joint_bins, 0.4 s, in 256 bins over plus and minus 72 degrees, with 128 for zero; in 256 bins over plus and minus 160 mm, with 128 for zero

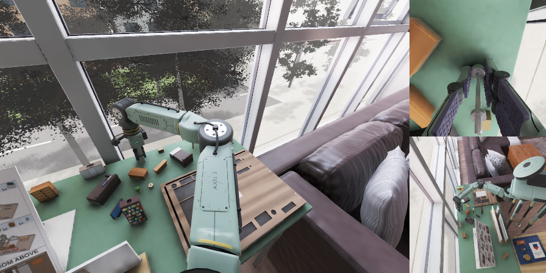R joints 15 99 -91 79 99 -91 124, 770 247 24, 0 0 -100, 87 49 0, 18. Torso joints 567. Base. Head -4 37. Camera 243 -6 531, 80 -6 -60, -7 -100 0

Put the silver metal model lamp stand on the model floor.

128 129 129 128 129 127 128 0 128 128 128 128 128 128
